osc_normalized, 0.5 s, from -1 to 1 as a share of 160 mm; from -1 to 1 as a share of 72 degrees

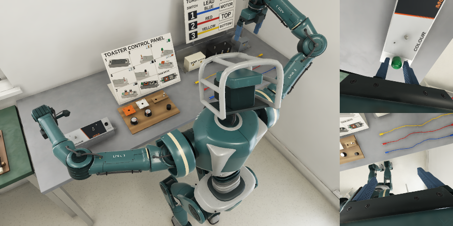R 336 -344 431, 0 0 -100, 0 -100 0, 110. L 449 587 79, 0 1 -100, -99 -13 0, 37. Base. Camera -277 458 1016, 52 -34 -78, -51 -86 4

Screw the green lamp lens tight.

[0.000, 0.000, 0.000, 0.000, 0.000, 0.000, -1.00, 0.000, 0.000, 0.000, -0.004, -0.006, 0.763, 0.33, 0.000, 0.000, 0.000]
